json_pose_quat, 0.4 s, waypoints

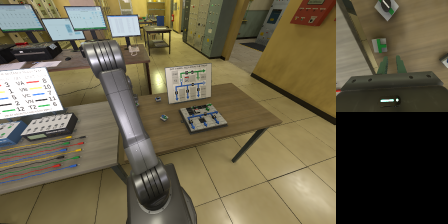R 613 53 884, 0 -1 -100, -16 -99 1, 23. Base. Head -16 43. Camera -89 -22 1469, 70 -20 -69, -28 -96 0
{"arm": {"position": [0.613, 0.053, 0.884], "rotation": [0.006, 0.997, -0.080, -0.001], "gripper": 0.023}, "base": [0.000, 0.000, 0.000], "head": [-0.283, 0.757]}

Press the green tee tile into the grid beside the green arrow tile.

{"arm": {"position": [0.633, 0.091, 0.867], "rotation": [0.002, 0.996, -0.088, 0.003]}}
